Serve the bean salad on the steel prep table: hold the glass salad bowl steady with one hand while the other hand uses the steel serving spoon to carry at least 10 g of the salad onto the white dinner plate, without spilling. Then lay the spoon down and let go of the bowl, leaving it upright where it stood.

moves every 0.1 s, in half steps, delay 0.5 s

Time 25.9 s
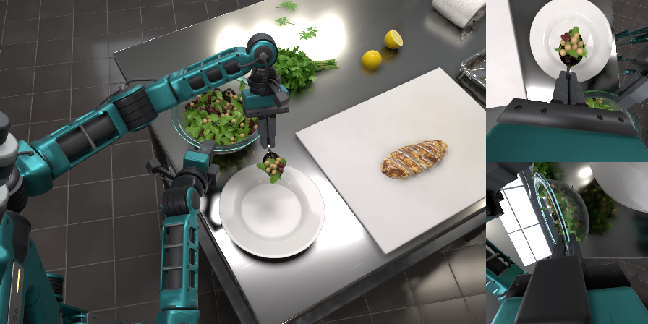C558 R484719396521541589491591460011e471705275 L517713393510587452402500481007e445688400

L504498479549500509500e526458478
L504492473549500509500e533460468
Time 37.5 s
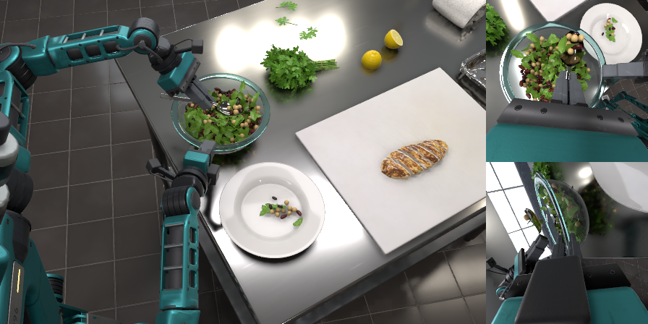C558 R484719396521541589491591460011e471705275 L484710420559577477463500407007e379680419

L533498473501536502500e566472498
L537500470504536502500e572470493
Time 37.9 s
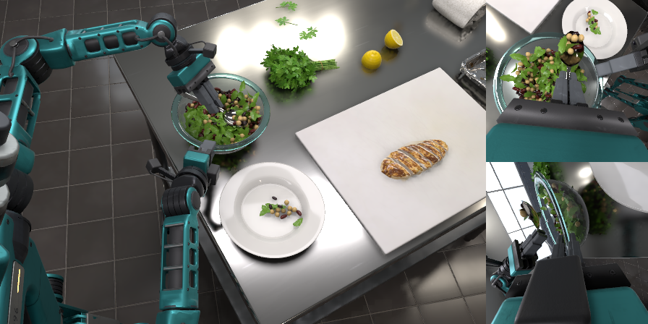C558 R484719396521541589491591460011e471705275 L488710416551578464442500419007e388675420

L549506455507536502500e590484478
L550506451507534502500
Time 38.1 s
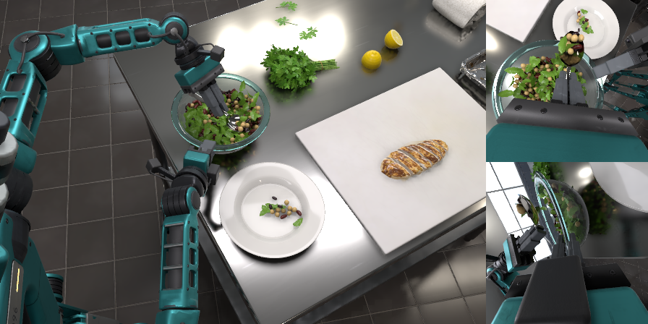C558 R484719397521541589491591460011e471705275 L492710413544578455428500430007e394672420

L549506452510532502500
L547510454515530506500
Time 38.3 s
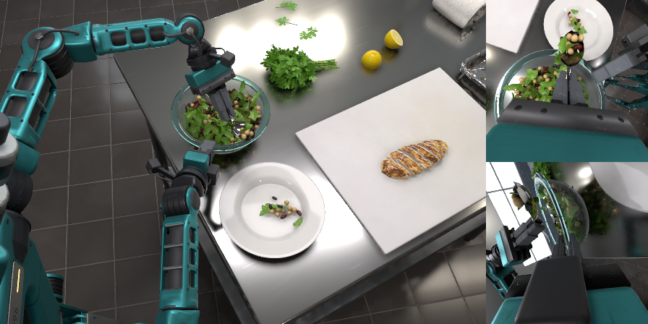C558 R484719396521541589491591460011e471705275 L496710409537579451419501441007e402669420

L543514457522526508500
L529518469535516508500
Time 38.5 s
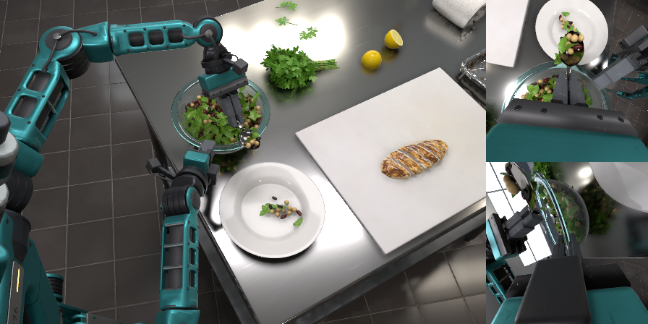C558 R484719397521541589491591459011e471705275 L501711405528580447411500454007e412667418

L512522483545506507500
L505518488548502508500
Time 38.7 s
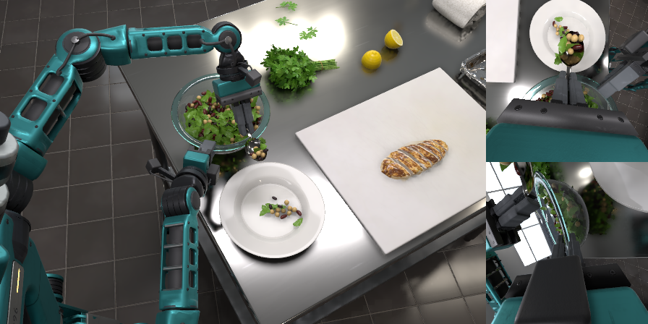C558 R484719396521541589491591460011e471705275 L507711399520582447406501466007e421665414

L504516486549500509500
L505512483550500511500
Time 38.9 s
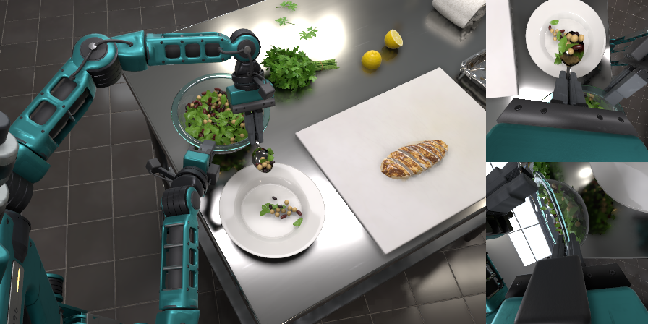C558 R484719397521541589491591460011e471705275 L512713394512586451403500477007e431664410

L503508482549500509500
L504502479549500509500
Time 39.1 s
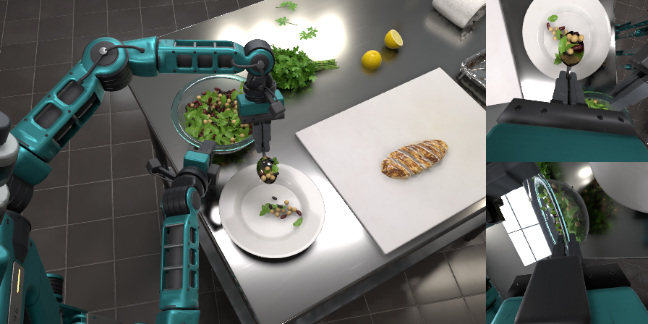C558 R484719396521541589491591460011e471705275 L514715391507593464402500482007e437662406

L504496476550500508500e541482449
L506492472550500508500e545496445
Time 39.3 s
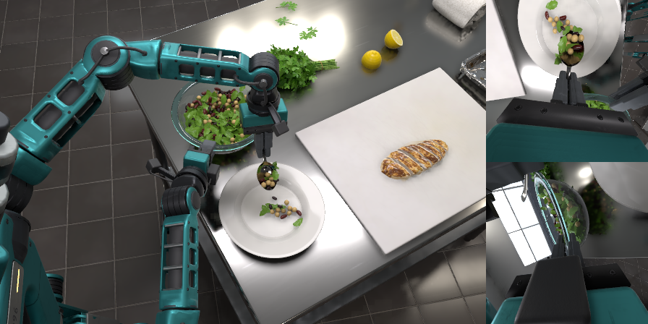C558 R484719397521541589491591460011e471705275 L515717389504598482402500482007e439659403

L506488469549500509500e548498435
L506486467550500511500e547498425
